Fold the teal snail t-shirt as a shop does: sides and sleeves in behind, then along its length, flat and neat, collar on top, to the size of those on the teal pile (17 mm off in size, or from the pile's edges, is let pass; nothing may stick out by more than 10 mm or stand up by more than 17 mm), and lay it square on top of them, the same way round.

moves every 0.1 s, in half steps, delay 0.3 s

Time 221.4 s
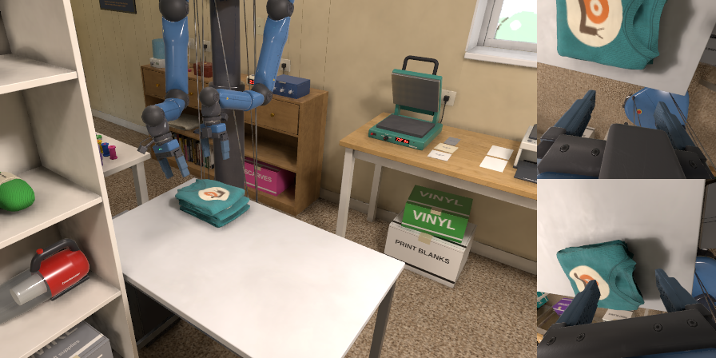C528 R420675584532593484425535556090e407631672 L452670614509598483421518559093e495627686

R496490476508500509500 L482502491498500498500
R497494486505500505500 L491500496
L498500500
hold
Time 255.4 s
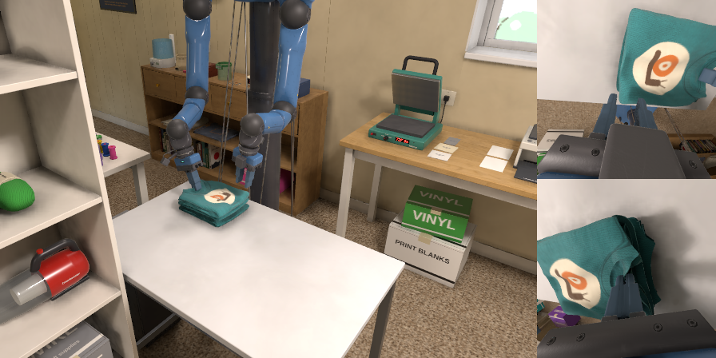C528 R438690585528593479425535556002e428629677 L481674569486599510421483559030e519630636

R496496503492500489500
R494498503492500489500
R495498505492500487500
R495500505492500487500
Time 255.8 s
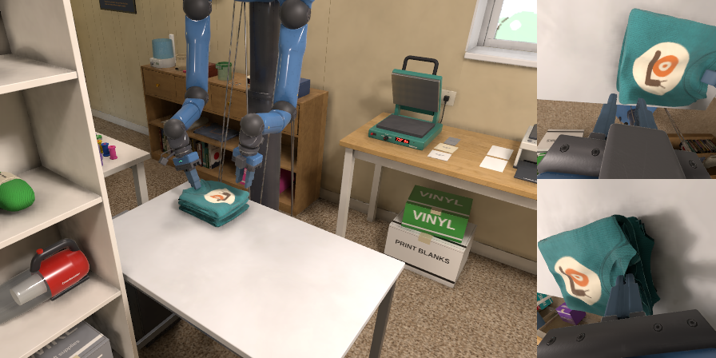C528 R437689586534591475427542554002e427630679 L481674569486599510421483559030e519630636

R494502503492500489500
R496504503492500489500
R497504505492500491500
hold
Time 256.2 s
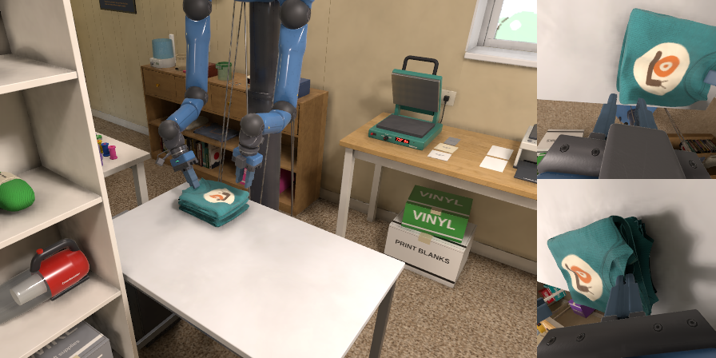C528 R436689586542585469431552551002e426630682 L481674569486599510421483559030e519630636

hold
hold
hold
R498500500
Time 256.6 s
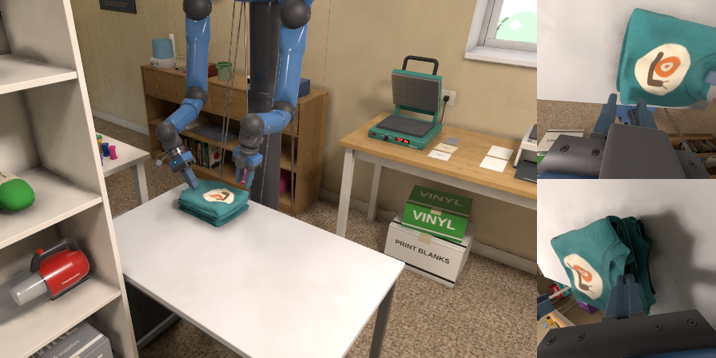C528 R435689587546582466434557549002e426631685 L481674569486599510421483559030e519630636

R496502503
R495502505
R495502505
R495504505
R494504503
hold
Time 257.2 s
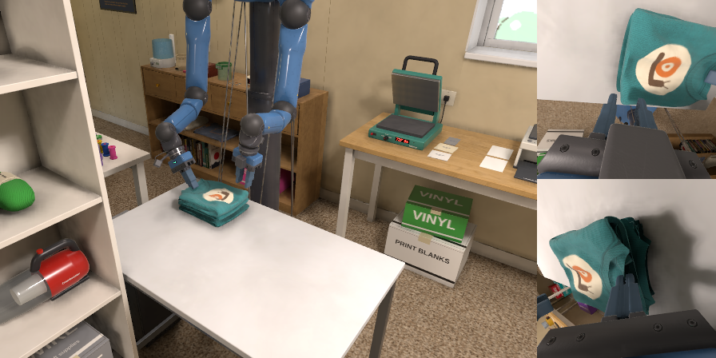C528 R434690587546582466434557549002e426631685 L481674569486599510421483559030e519630636

R500500500
hold
hold
R496498503500500498522
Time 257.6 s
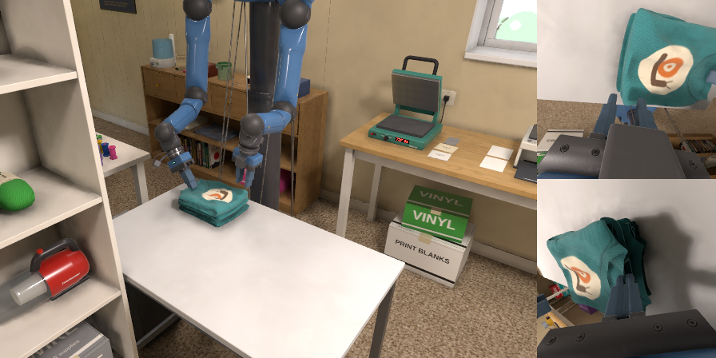C528 R434690588546582466434557549002e425631685 L481674569486599510421483559030e519630636

R495498505
R495498505
R495498505
R497496505
R496496503500500502507
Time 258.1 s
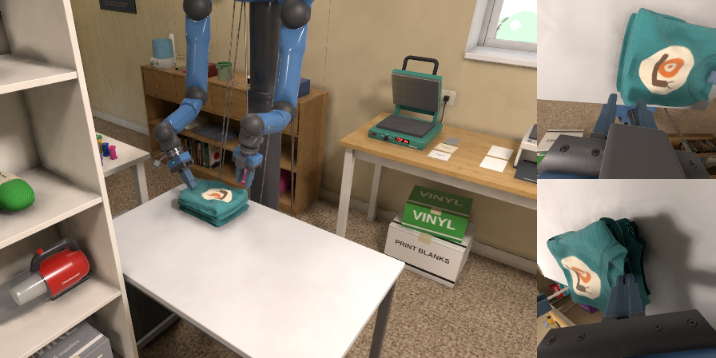C528 R433690588546582466434558549002e425631685 L481674569486599510421483559030e519630636

R493490505503500504500
R487482508503500504500
R485476509503500506500
R485474505505500507500
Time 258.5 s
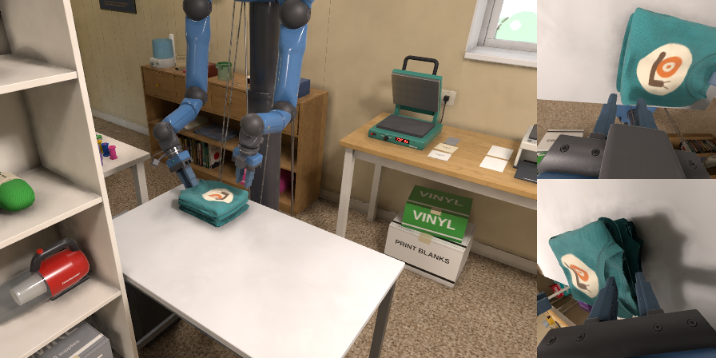C528 R432690589546582466434557549030e425631686 L481674569486599510421483559030e519630636

R485474497507500507500
R483472487510500508520
R480472479512498510500
R477474474514496510540
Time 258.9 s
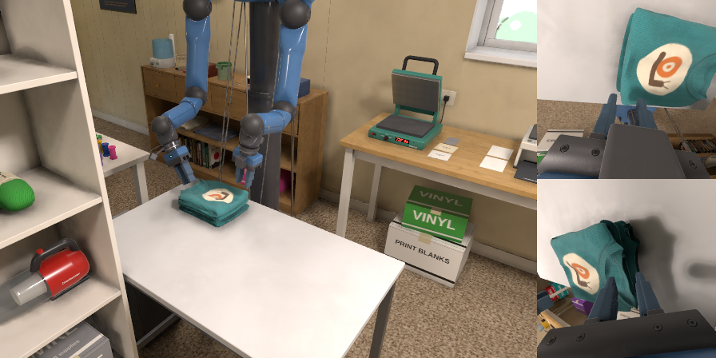C528 R429685591542585468432553550030e425631687 L481674569486599510421483559030e519630636

R474476470514498510500
R474476470512498510540
R478478472512498512540
R483482473514498512535
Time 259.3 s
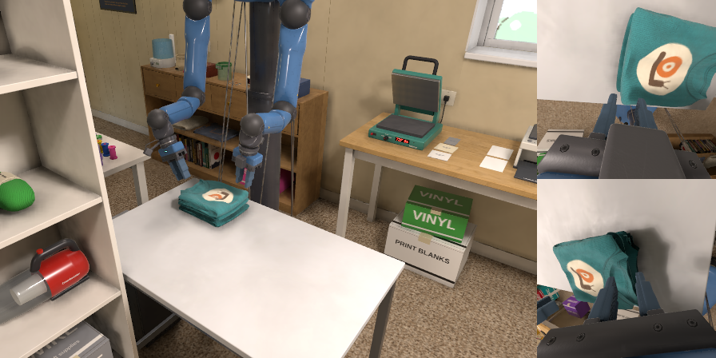C528 R425679587537590476428544554030e423629678 L481674569486599510421483559030e519630636

R485484472512498512500
R487486472510500510500
R489488474510500510500
R492490477510500508500
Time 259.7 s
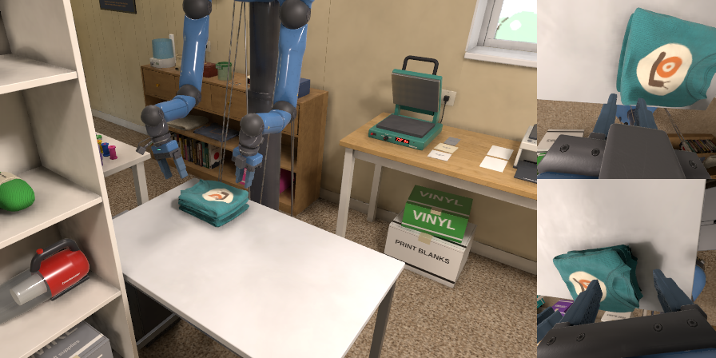C528 R420674580530594486424532557087e421624666 L481674569486599510421483559030e519630636

R495494487505500505500
hold
hold
hold
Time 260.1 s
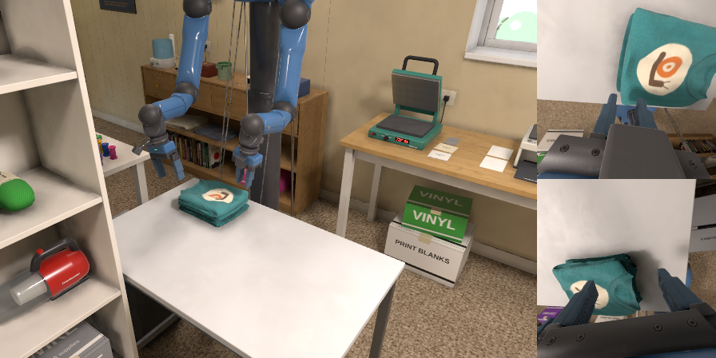C528 R417672574523597494422522558093e420619656 L481674569486599510421483559030e519630636

hold
L483504495497500496494
L467508488495500495500
L459510487495500493500
